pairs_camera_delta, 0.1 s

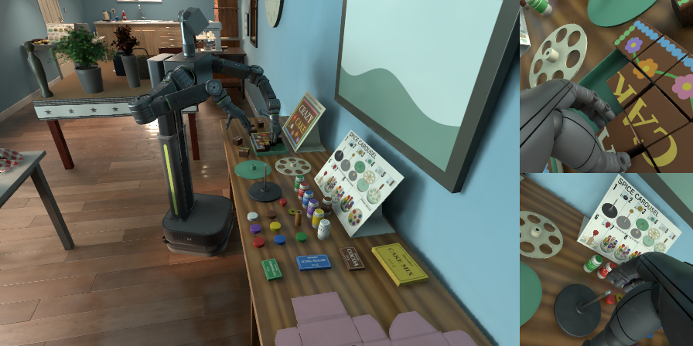R -98 -200 1303, -1 85 53, 99 9 -12, 81, tips 13 -10 103, 18 89 104, 3 90 105, -11 90 102, -24 88 86. L 74 -206 1767, -7 70 71, -22 -71 67, 36, tips 13 -14 104, 20 -63 106, 6 -63 105, -9 -36 48, -18 -35 43. Base. Camera 806, 2 -85 -53

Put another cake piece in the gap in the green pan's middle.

R: position x=+0 y=+0 z=+0 thumb thumb_x=+0 thumb_y=+0 thumb_z=+0 | L: position x=-1 y=-18 z=-7 grip=+5 thumb thumb_x=+0 thumb_y=+3 thumb_z=+0 index index_x=+0 index_y=-3 index_z=+0 middle middle_x=+0 middle_y=-3 middle_z=+0 ring ring_x=+0 ring_y=+0 ring_z=+0 little little_x=+0 little_y=+0 little_z=+0 | base forward=+0 left=+0 turn_left=+0.0
